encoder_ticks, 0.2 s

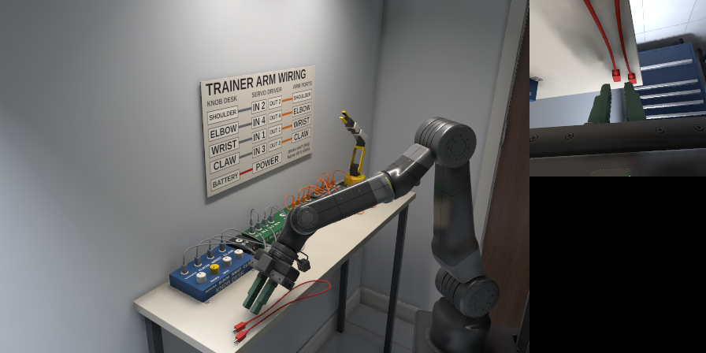R joints -34 24 83 33 36 132, 542 343 866, 34 62 -71, -88 48 0, 17. Torso joints 220. Base. Camera 247 1079 1463, 32 -89 -34, -94 -33 -1
1665,2326,2987,2427,2463,3545,17,220,0,0,2048

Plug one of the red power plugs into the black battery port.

1668,2328,2985,2434,2466,3537,17,220,0,0,2048
